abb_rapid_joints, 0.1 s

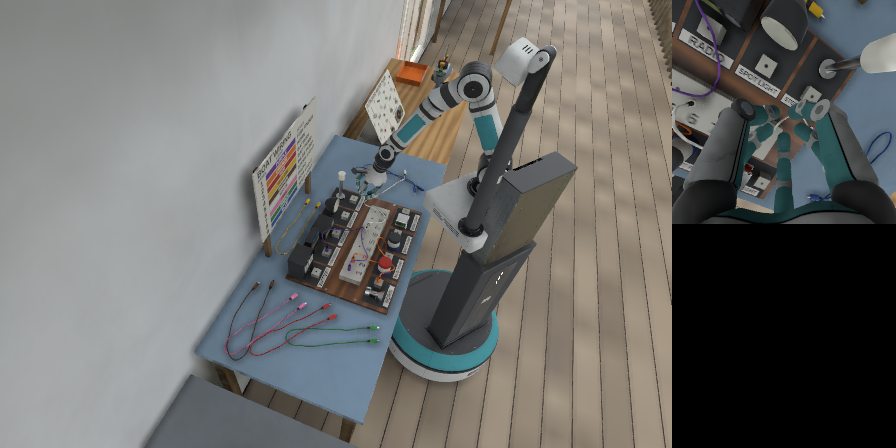R joints -43 21 130 16 12 100, 392 328 938, 18 24 -96, 33 -93 -17, 27, tips 0 -22 147, 21 -7 147, 13 17 147, -13 17 147, -21 -7 147. Torso joints 734. Base. Camera -632 1113 2196, 55 -35 -76, -49 -87 4
MoveAbsJ [-42.8,21.2,130.3,15.5,11.9,99.9], vmax, fine, tool0;
g_MoveTo 27.2;
Set_thumb [0.0,-21.7,146.5];
Set_index [20.8,-7.0,146.6];
Set_middle [12.8,17.4,147.0];
Set_ring [-12.7,17.3,146.8];
Set_little [-20.8,-6.9,146.6];
Set_torso [734.1];
Set_base [0.0,0.0,0.0];

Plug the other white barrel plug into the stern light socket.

MoveAbsJ [-39.3,21.4,131.9,18.7,5.1,103.0], vmax, fine, tool0;
g_MoveTo 26.9;
Set_thumb [0.0,-21.6,146.5];
Set_index [21.4,-7.0,146.8];
Set_middle [12.9,17.8,146.8];
Set_ring [-13.2,17.9,146.8];
Set_little [-21.1,-7.0,146.7];
